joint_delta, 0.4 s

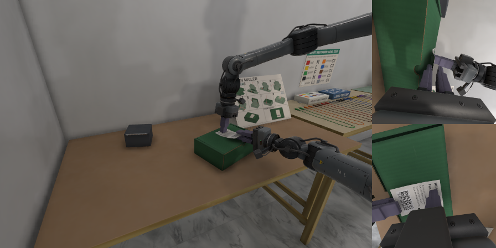R joints 76 -6 -102 44 -68 1 60, 558 41 91, 1 10 -100, 99 -15 0, 0. L joints -5 17 -55 96 46 -6 -79, 468 54 99, 98 -15 -16, 16 -3 99, 14. Torso joints 508. Base. Camera 181 713 461, 61 -67 -41, -74 -67 -1

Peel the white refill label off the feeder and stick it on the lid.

R495502499500506499498501 L426544488663534382410500 B500500500
